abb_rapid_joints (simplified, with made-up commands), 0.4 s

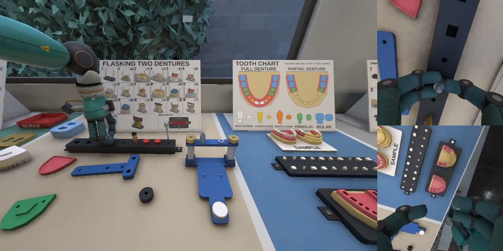R joints 67 100 -49 124 -74 90 22, 333 -360 1041, 0 0 -100, -93 -36 0, 34, tips 0 -27 130, 12 25 130, -12 25 131. L joints 79 53 -82 75 -89 72 47, 538 255 834, 0 -2 -100, 99 16 0, 3, tips 0 12 129, 12 -7 130, -12 -9 131. Torso joints 485. Base. Head 0 28. Camera 199 0 1069, 88 0 -47, 0 -100 0
T_ROB_R: MoveAbsJ [67.4,100.2,-48.9,124.0,-73.8,90.1,22.2], v10, fine, tool0;
T_ROB_R: g_MoveTo 34.4;
T_ROB_R: Set_thumb [0.0,-26.5,129.8];
T_ROB_R: Set_index [11.5,24.5,130.3];
T_ROB_R: Set_middle [-11.5,25.5,131.0];
T_ROB_L: MoveAbsJ [79.0,53.3,-82.4,75.2,-89.2,71.7,47.4], v10, fine, tool0;
T_ROB_L: g_MoveTo 2.7;
T_ROB_L: Set_thumb [0.0,11.9,128.9];
T_ROB_L: Set_index [11.5,-6.9,129.9];
T_ROB_L: Set_middle [-11.5,-8.8,131.4];
Set_torso [484.7];
Set_base [0.0,0.0,0.0];
Set_head [0.0,28.0];

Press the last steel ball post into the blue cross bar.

T_ROB_R: MoveAbsJ [67.2,100.0,-49.1,123.8,-74.0,90.0,22.1], v10, fine, tool0;
T_ROB_R: g_MoveTo 34.5;
T_ROB_R: Set_thumb [0.0,-26.2,129.7];
T_ROB_R: Set_index [11.5,24.8,130.4];
T_ROB_R: Set_middle [-11.5,25.2,130.9];
T_ROB_L: MoveAbsJ [85.9,56.3,-81.4,80.1,-85.3,77.9,48.7], v200, fine, tool0;
T_ROB_L: g_MoveTo 0.0;
T_ROB_L: Set_thumb [0.0,7.7,126.8];
T_ROB_L: Set_index [11.5,-3.4,128.2];
T_ROB_L: Set_middle [-11.5,-2.6,129.0];
